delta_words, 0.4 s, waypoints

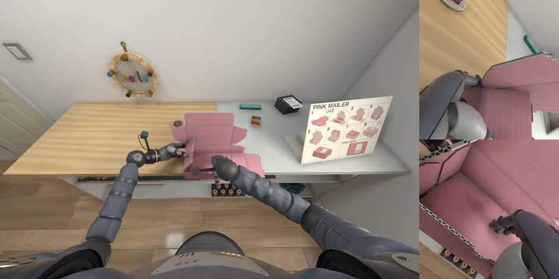R 28 612 311, -1 100 -5, -11 5 99, 96, tips 15 -9 123, 21 104 125, 4 103 126, -13 108 121, -28 105 102. L -102 546 392, 99 10 -5, 1 -51 -86, 96, tips 16 12 123, 24 -107 124, 7 -108 125, -10 -40 66, -21 -39 59. Base. Head 0 50. Camera 632, 0 76 64, 100 0 0

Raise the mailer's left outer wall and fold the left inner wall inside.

R right 2 down 13 near 5 tipnear 3 close 2t500500500i500503498m501493502r500499500l500501500 L right 16 down 18 near 4 tipaway 7 ccw 4 tipleft 14t498500500i500501500m498506501r500500501l500500500 B500500500 E501500
